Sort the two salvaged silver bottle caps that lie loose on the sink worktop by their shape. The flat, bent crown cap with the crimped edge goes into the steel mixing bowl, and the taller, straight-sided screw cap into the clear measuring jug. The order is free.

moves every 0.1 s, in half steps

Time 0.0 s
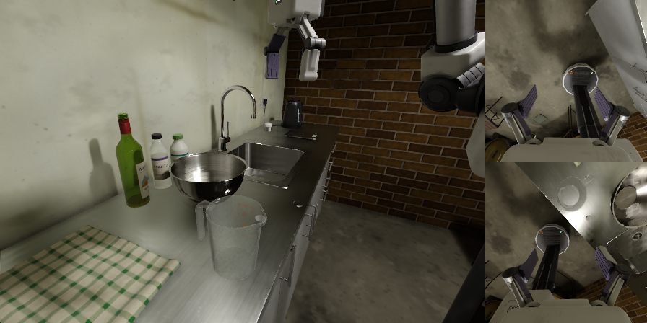C522 R520501356500600500462500593096e590422384 L567515241500600500462500593096e633425267

R502498502500500500460 L502498502
R503508505500500500460
R500524512500502500460
R499548525500504500472
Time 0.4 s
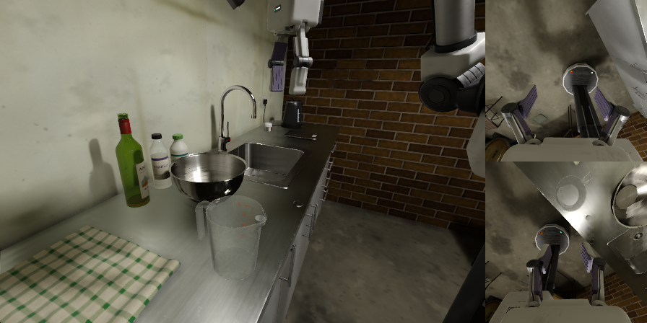C522 R520504357500600500463500593051e589422385 L567515241500600500462500593096e633425268

R497570535500506500500
R497586544500508500500
R498592547500510502500
R497592546500510502500
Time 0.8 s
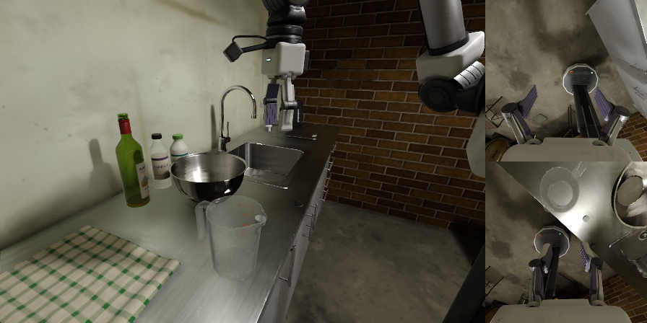C522 R519523366500600500469500595050e582426391 L567515241500600500462500593096e633425267

R499594545500508502500
R499594545500508500500
R499594545500508500500
R497596546500508502500
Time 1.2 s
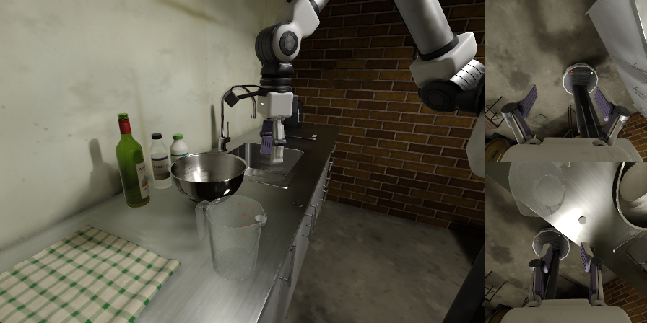C522 R518543375501600499474501597050e572433399 L567515241500600500462500593096e633425267

R497596544500510502500
R496594542502510502500
R498596541502508502500
R498596539500508502500
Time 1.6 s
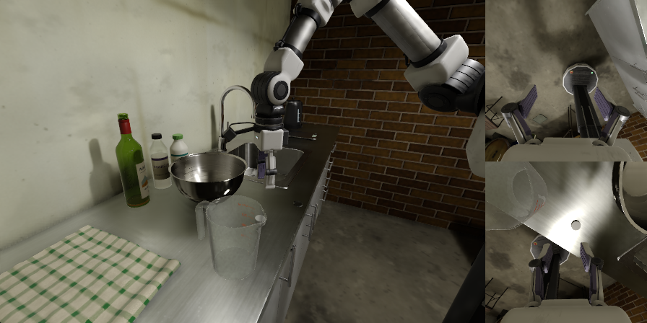C522 R517563384500600500480500598050e561444405 L567515241500600500462500593096e633425268

R498598537500508502500
R499592533500508502500
R499582525502508502500
R500568518502506502500
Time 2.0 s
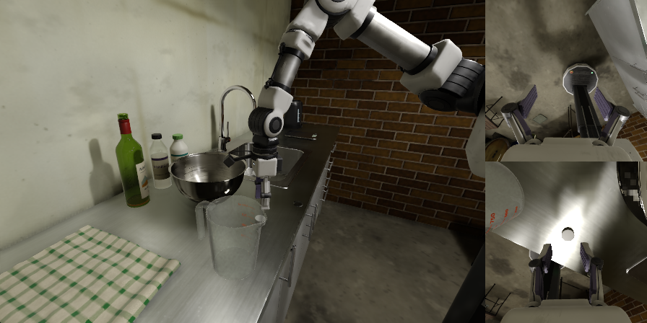C522 R516582390500600500486500599050e552458409 L567515241500600500462500593096e633425268

R502554510500504502500
R503538504
R502524502
R502510500
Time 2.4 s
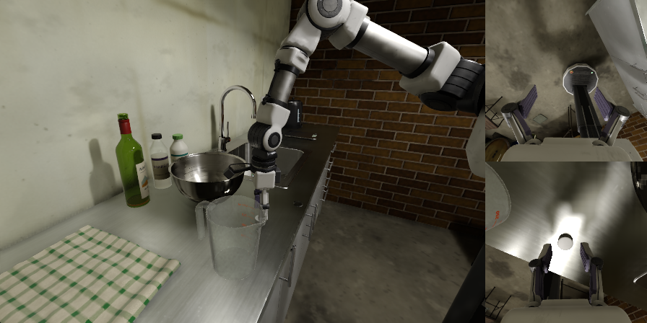C522 R516590391500600500487500599050e548465408 L567515241500600500462500593096e633425268

R504502499
hold
hold
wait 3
R506496501
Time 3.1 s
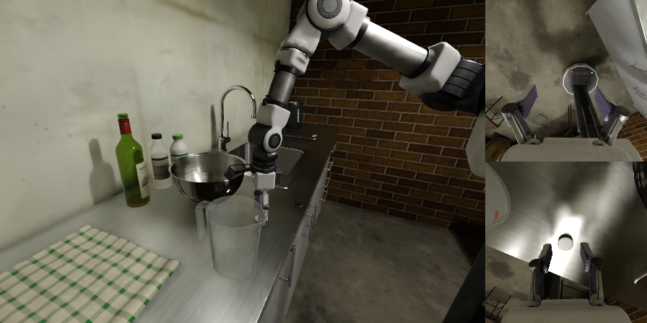C522 R516590391500600500487500599050e548465407 L567515241500600500462500593096e633425268

hold
R504496499
hold
hold
R504500501
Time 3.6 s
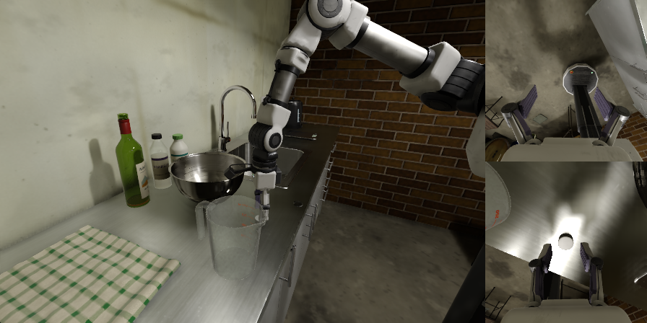C522 R516590391500600500487500599050e548465407 L567515241500600500462500593096e633425268

R504510499
R504522497502502500500
R502524498
R502516500
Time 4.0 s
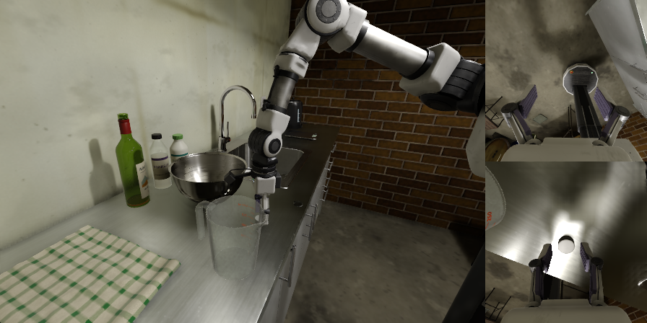C522 R516593391500600501488499599050e547468405 L567515241500600500462500593096e633425268

hold
R504500501
hold
R504498499500500500473
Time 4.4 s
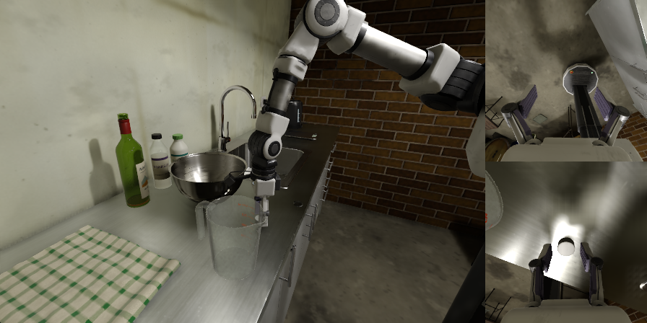C522 R516595391500600501488499599050e546469405 L567515241500600500462500593096e633425268

hold
hold
hold
hold
hold
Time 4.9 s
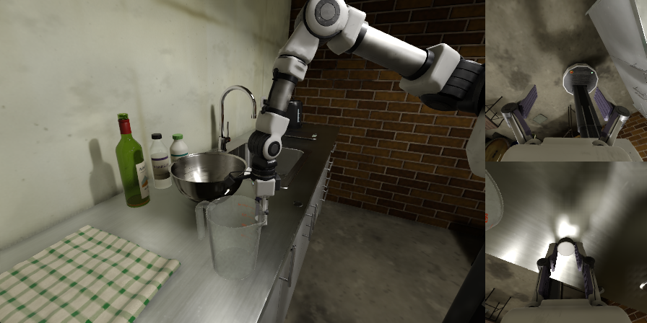C522 R516595391500600501488499599031e546469405 L567515241500600500462500593096e633425268

R502482502
R502460500
R501432496500502500500
R502412491500504500500
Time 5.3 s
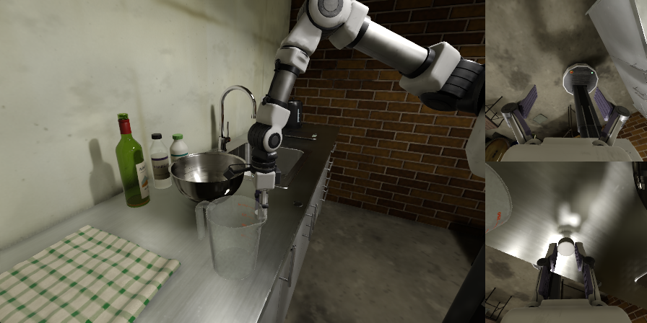C522 R516588390500600500488500599031e549463407 L567515241500600500462500593096e633425268

R498394482500504500500
R493388475500504500500
R486392462
R481398449500504498500
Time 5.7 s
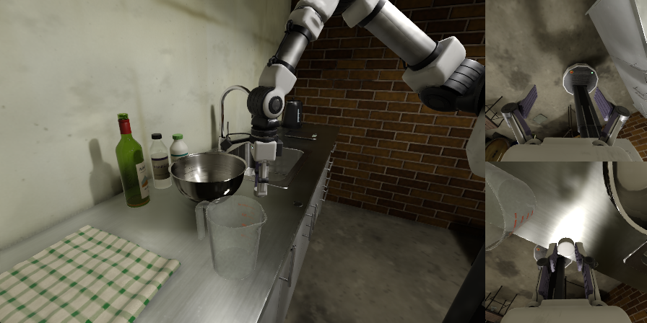C522 R514568387499600500491500600031e558449406 L567515241500600500462500593096e633425268

R472414432
R465430419498504500500
R460456406498504500500
R457482403498504500500
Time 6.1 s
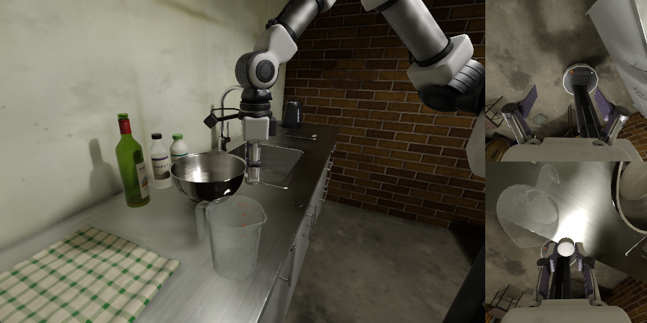C522 R506551370500600501494499600031e562444391 L567515241500600500462500593096e633425268

R462504414
R472516432498502500500
R482518455
R490514473
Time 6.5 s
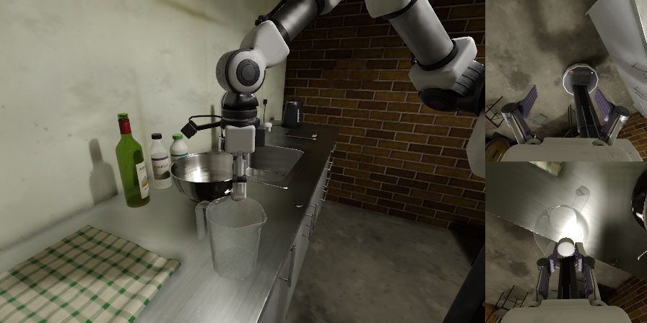C522 R500553355501600501496499600031e559451378 L567515240500600500462500593096e633425268

R498506488
hold
hold
R502500500
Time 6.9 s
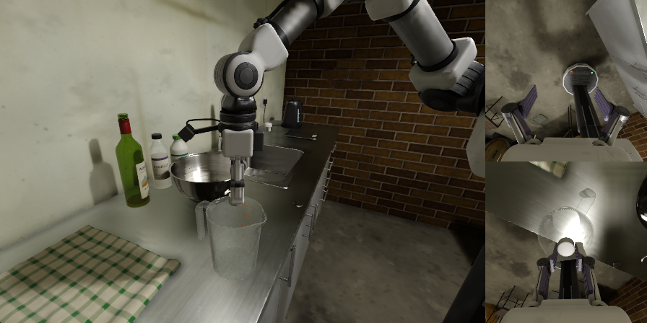C522 R499554354500600500496500600031e559452377 L567515241500600500462500593096e633425268

hold
hold
hold
R503498504
hold
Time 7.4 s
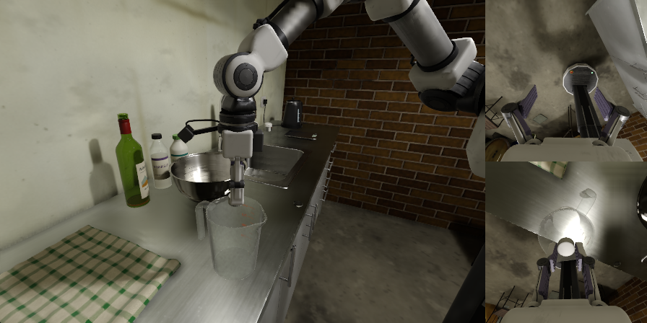C522 R499554353500600500496500600031e559453377 L567515241500600500462500593096e633425268

hold
hold
R502514500
R500534502
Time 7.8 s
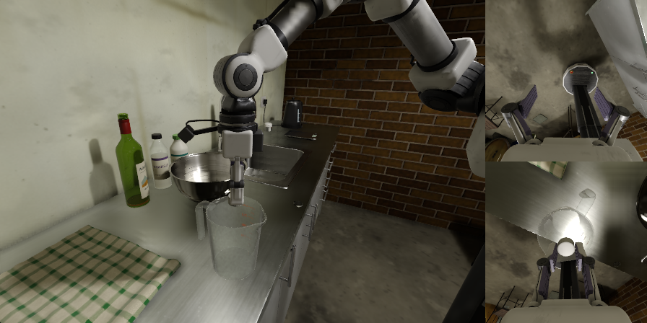C522 R499554354500600500496500600031e558453377 L567515241500600500462500593096e633425268

R500556502
R500572502
R502580502498502502500
R502582502
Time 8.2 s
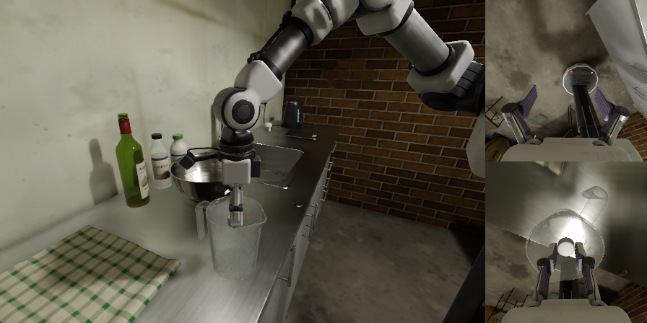C522 R498567354501600500496500600031e554462375 L567515241500600500462500593096e633425268

R504578501
R504574499
R504564499
R502552502
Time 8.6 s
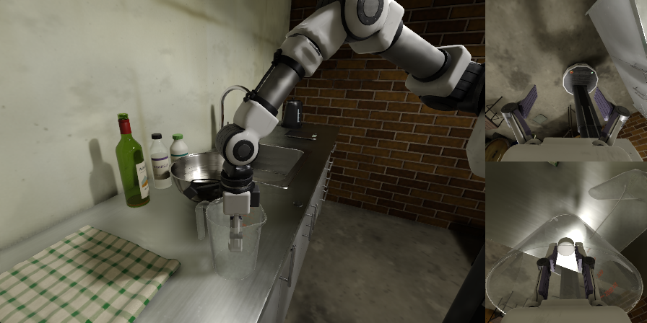C522 R499585354500600500497500600031e550473373 L567515241500600500462500593096e633425268

R502542502
R502532502
R502520502
R502510500500500500511
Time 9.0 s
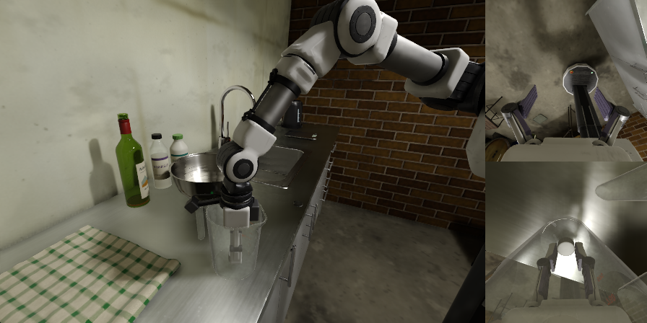C522 R499593354500600499497500600031e548479373 L567515241500600500462500593096e633425268

hold
R504500501
R502498502
hold
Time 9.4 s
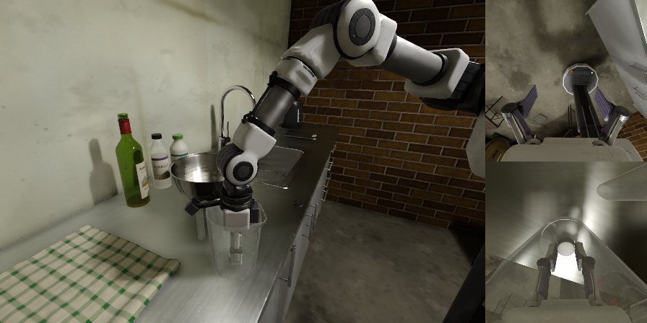C522 R499594354500600500497500600031e548480373 L567515241500600500462500593096e633425268

hold
hold
hold
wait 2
R504478501
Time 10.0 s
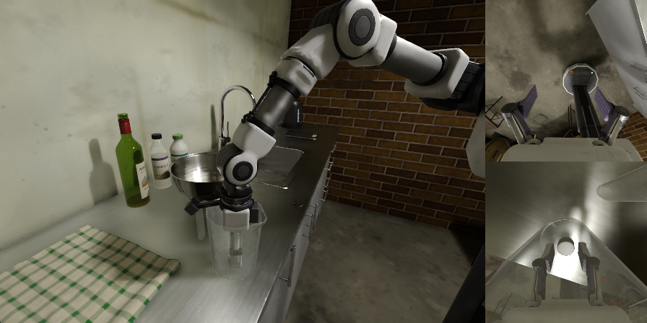C522 R499594354500600500497500600042e548480373 L567515241500600500462500593096e633425268

R504456501502498502500
R502426502
R504404499
R502388500
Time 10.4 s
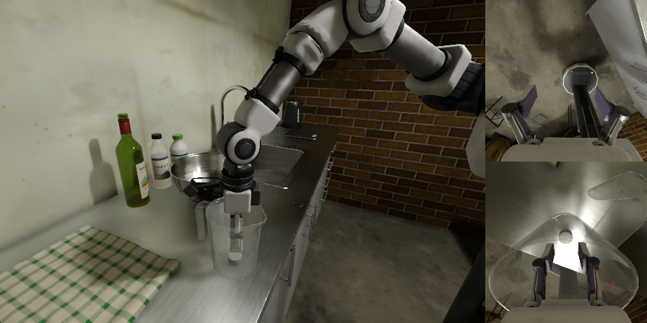C522 R499580354499600500496500600042e551469374 L567515241500600500462500593096e633425268

R504386501
R508386509
R516392519500500498508
R535410542
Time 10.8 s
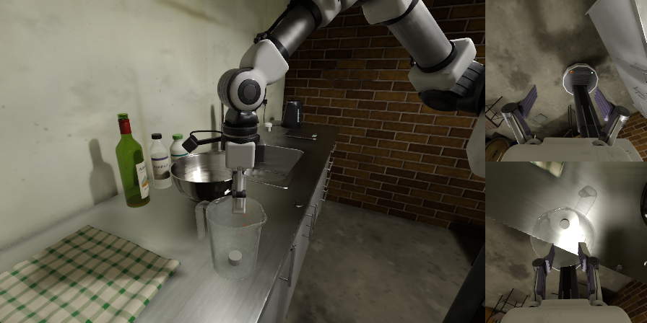C522 R500557356499600500496500600045e559452378 L567515241500600500462500593096e633425268

R554434564
R568460582
R574480589
R574502591
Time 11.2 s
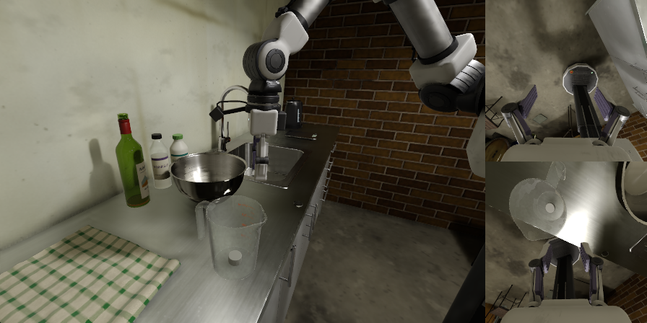C522 R513547371499600500496500600050e567438393 L567515241500600500462500593096e633425267

R574520589
R573536585
R570546579
R567556578
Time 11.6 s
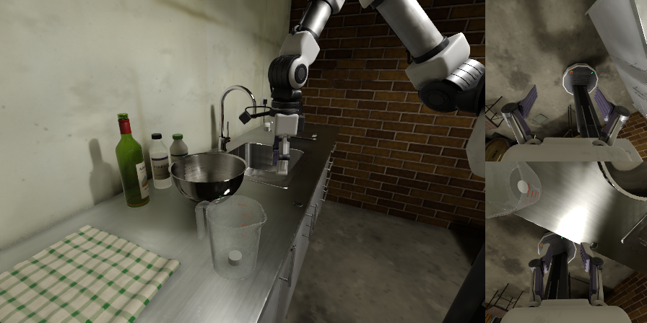C522 R527554388499600499496501600050e568437416 L567515241500600500462500593096e633425267

R567562576
R567566574
R564566572
R561572569
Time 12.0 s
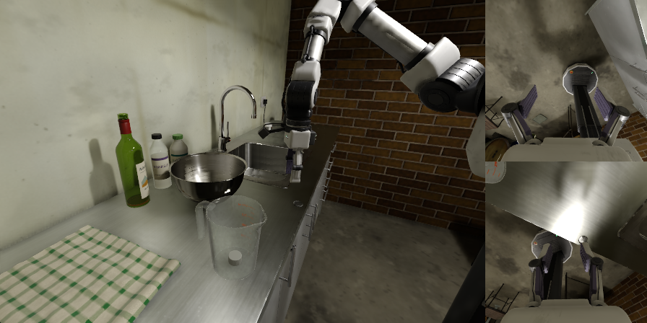C522 R538565401499600499495501600050e568450443 L567515241500600500462500593096e633425267

R556578564
R546580552
R534578538 L504500497
R523570522
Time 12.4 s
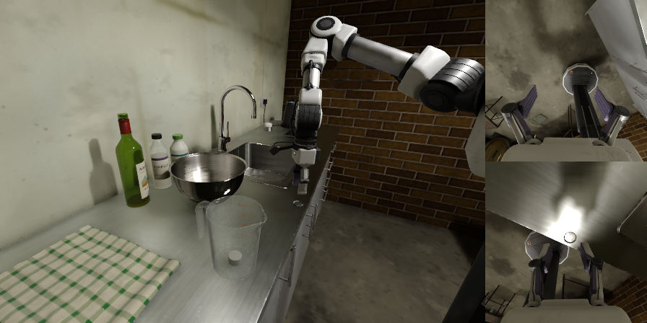C522 R549584414499600499496501600050e569470462 L567515241500600500462500593096e633425267

R512556510
R507538503
R504522499
R504508499
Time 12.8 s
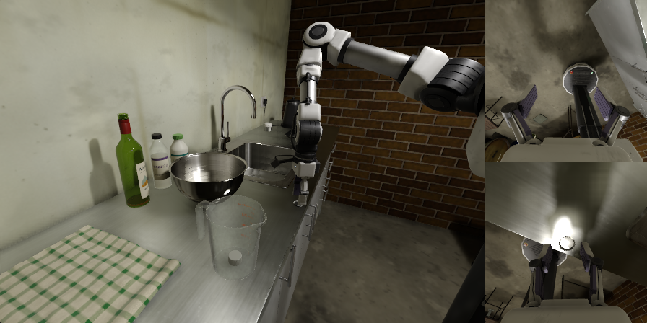C522 R550593415499600500496500600050e564474458 L567515241500600500462500593096e633425267

R504500501
hold
hold
hold
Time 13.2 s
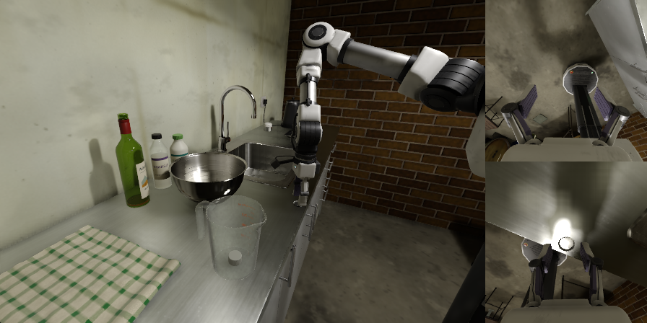C522 R550593415499600500496500600050e564474457 L567515241500600500462500593096e633425267

hold
hold
hold
R504498497
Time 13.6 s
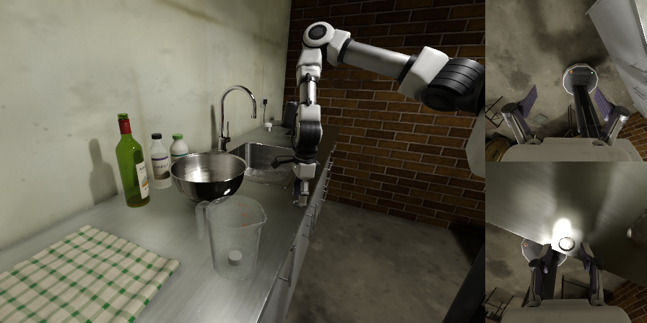C522 R550593415499600500496500600050e564474457 L567515241500600500462500593096e633425267

hold
hold
hold
hold
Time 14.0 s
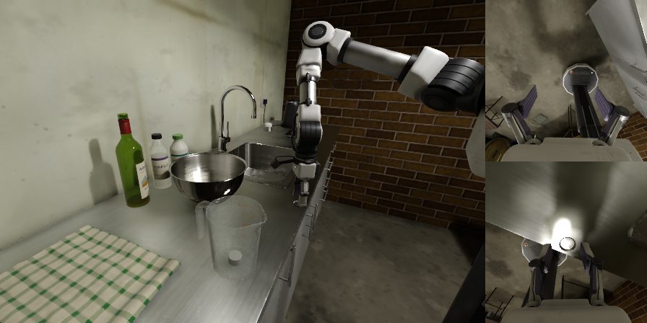C522 R550593415499600500496500600050e563473457 L567515241500600500462500593096e633425267

R502506502
R505514503500500498500
R504516501
R502510500
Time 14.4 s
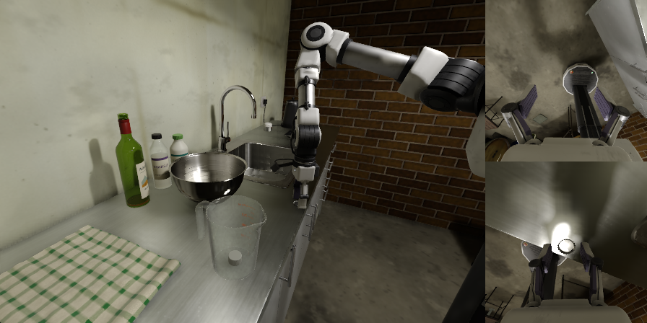C522 R550596415500600500496500600050e562474455 L567515241500600500462500593096e633425267

R502504500
R504500499
hold
R504498499500502500472
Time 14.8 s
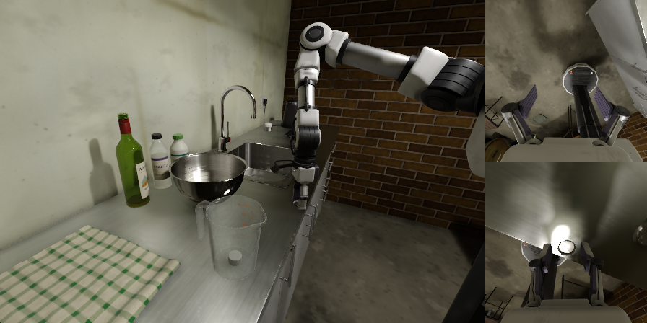C522 R550597415500600500496500600050e561475454 L567515241500600500462500593096e633425267

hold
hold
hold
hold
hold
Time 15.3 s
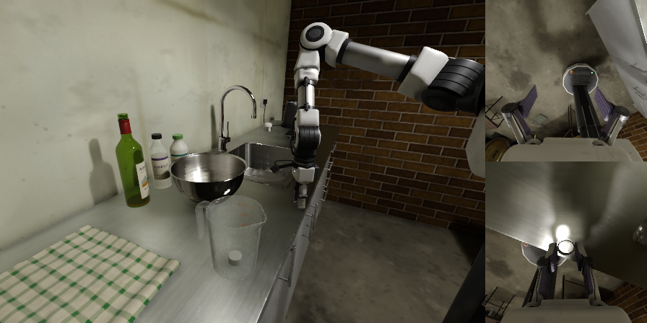C522 R550597415501600500497500600031e561475454 L567515241500600500462500593096e633425267

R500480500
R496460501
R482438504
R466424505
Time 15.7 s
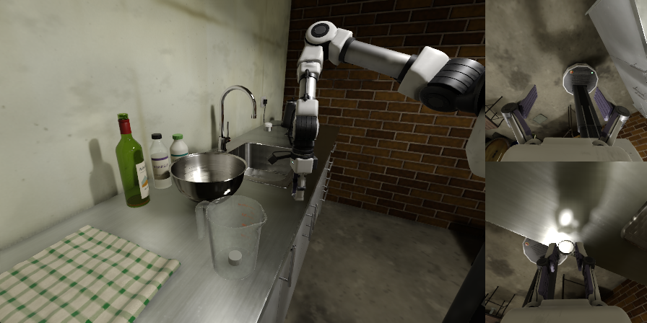C522 R547588416500600500497500600032e566473460 L567515241500600500462500593096e633425267

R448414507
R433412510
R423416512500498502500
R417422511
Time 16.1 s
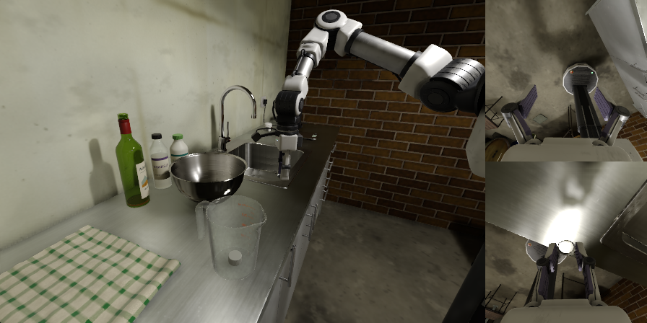C522 R533570418500600500496500600032e573464462 L567515241500600500462500593096e633425267

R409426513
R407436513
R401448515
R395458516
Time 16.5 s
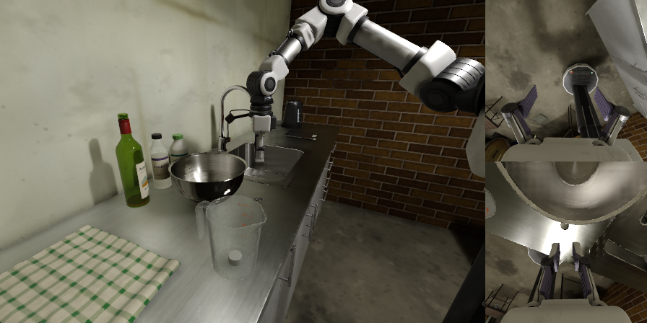C522 R512558421501600500496500600022e569455451 L567515241500600500462500593096e633425267

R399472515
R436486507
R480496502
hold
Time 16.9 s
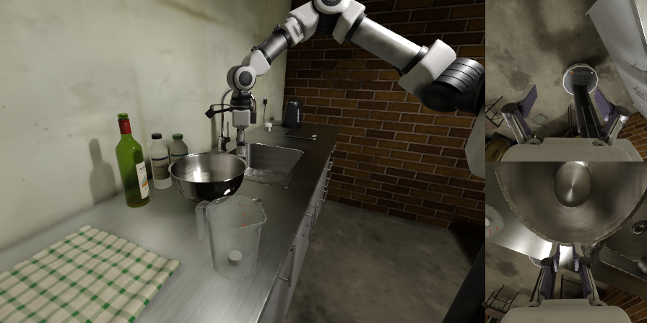C522 R501556423501600500496500600022e563456441 L566515241500600500462500593096e633425267

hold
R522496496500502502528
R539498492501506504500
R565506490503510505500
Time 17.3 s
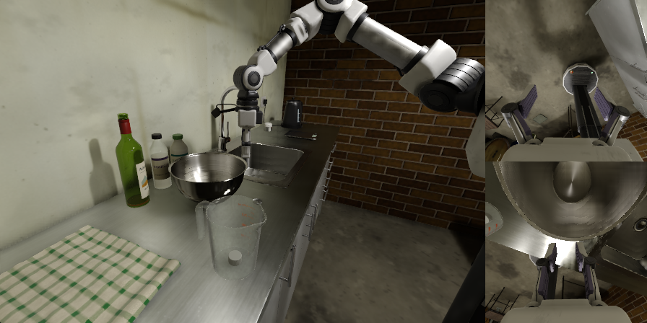C522 R506556422498600500498500600044e566454444 L567515241500600500462500593096e633425267

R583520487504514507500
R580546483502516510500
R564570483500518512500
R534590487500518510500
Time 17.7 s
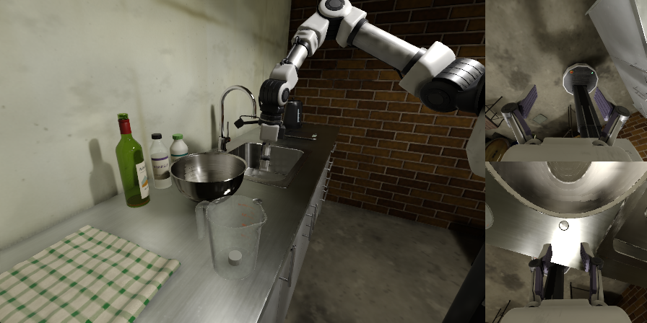C522 R519565419491600502509498600050e570457453 L567515241500600500462500593096e633425267

R510596490500516510500
R494592493500514510500
R491578496500514510500
R494562499500510508500
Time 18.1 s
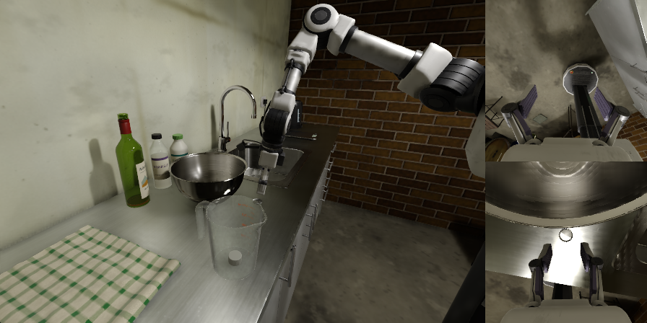C522 R519586417485599504521499598050e560465445 L566515241500600500462500593096e633425267

R496546501499506504500
R498532502
R498520500
R500508500500500502500
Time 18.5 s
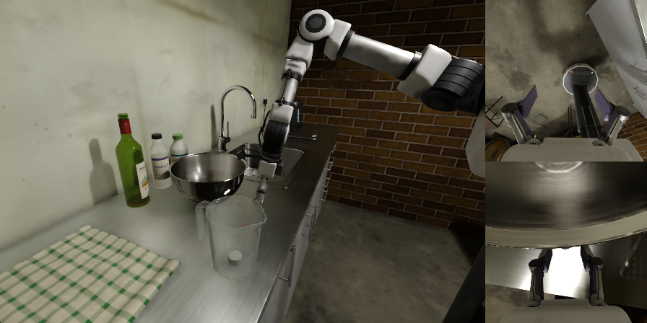C522 R518593418484599504522500598050e555470441 L567515241500600500462500593096e633425267

hold
hold
hold
hold
